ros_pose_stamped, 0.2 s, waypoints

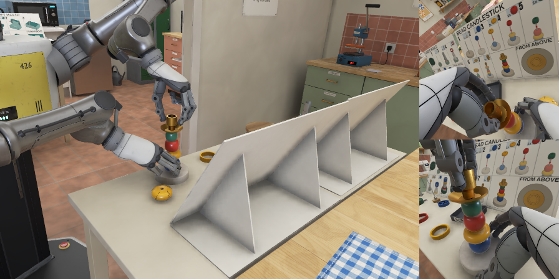R 557 129 41, 2 65 -76, 100 0 3, 77, tips 11 4 134, 26 98 136, 7 98 135, -11 44 71. L 571 155 178, -1 -1 -100, -93 -36 1, 34, tips 14 -26 134, 26 -76 135, 7 -76 135, -11 -43 71. Base. Camera 1055 -494 473, -45 80 -40, 86 51 5
right_pose: {position: {x: 0.5568, y: 0.1293, z: 0.0413}, orientation: {x: -0.659, y: -0.669, z: -0.253, w: 0.234}}
right_gripper: {position: 0.0773}
right_thumb: {thumb_x: 0.0110, thumb_y: 0.0041, thumb_z: 0.1340}
right_index: {index_x: 0.0258, index_y: 0.0977, index_z: 0.1358}
right_middle: {middle_x: 0.0068, middle_y: 0.0976, middle_z: 0.1352}
right_ring: {ring_x: -0.0107, ring_y: 0.0437, ring_z: 0.0711}
left_pose: {position: {x: 0.5712, y: 0.1551, z: 0.1778}, orientation: {x: 0.824, y: -0.567, z: -0.002, w: 0.006}}
left_gripper: {position: 0.0339}
left_thumb: {thumb_x: 0.0144, thumb_y: -0.0256, thumb_z: 0.1344}
left_index: {index_x: 0.0258, index_y: -0.0756, index_z: 0.1355}
left_middle: {middle_x: 0.0071, middle_y: -0.0758, middle_z: 0.1351}
left_ring: {ring_x: -0.0106, ring_y: -0.0433, ring_z: 0.0713}
base: {forward: 0.0000, left: 0.0000, turn_left: 0.000}

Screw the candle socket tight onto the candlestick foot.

right_pose: {position: {x: 0.5569, y: 0.1291, z: 0.0344}, orientation: {x: -0.664, y: -0.665, z: -0.242, w: 0.242}}
right_gripper: {position: 0.0799}
right_thumb: {thumb_x: 0.0105, thumb_y: 0.0036, thumb_z: 0.1340}
right_index: {index_x: 0.0258, index_y: 0.0979, index_z: 0.1358}
right_middle: {middle_x: 0.0018, middle_y: 0.1020, middle_z: 0.1366}
left_pose: {position: {x: 0.5728, y: 0.1544, z: 0.1782}, orientation: {x: 0.932, y: -0.363, z: -0.001, w: 0.002}}
left_gripper: {position: 0.0343}
left_thumb: {thumb_x: 0.0141, thumb_y: -0.0257, thumb_z: 0.1344}
left_middle: {middle_x: 0.0071, middle_y: -0.0763, middle_z: 0.1352}
left_ring: {ring_x: -0.0105, ring_y: -0.0432, ring_z: 0.0714}
base: {forward: 0.0001, left: -0.0001, turn_left: 0.000}
